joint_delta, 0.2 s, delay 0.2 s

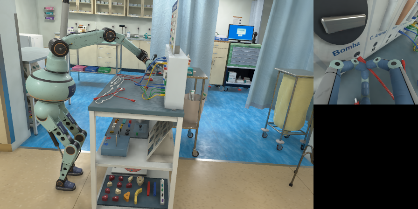R joints -32 62 55 -76 69 -131, 694 200 944, 62 -65 -45, -79 -53 -31, 2, tips 0 -7 129, 9 3 133, -9 3 133. Torso joints 274. Base. Camera 658 -1708 1336, 2 94 -33, 100 0 7

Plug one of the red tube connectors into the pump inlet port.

R507531451512512485498t500504498i486494489m514494489
